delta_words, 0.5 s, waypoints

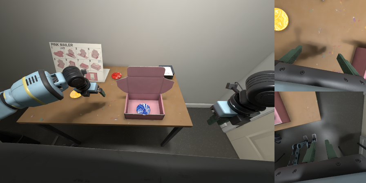R 326 388 161, 0 100 0, 100 0 -1, 30. L -271 479 377, 2 96 28, 100 -1 -4, 110. Base. Camera 1371, 0 76 64, 100 0 0

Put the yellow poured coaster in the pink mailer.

R right 0 L left 116 down 6 away 46 tipaway 3
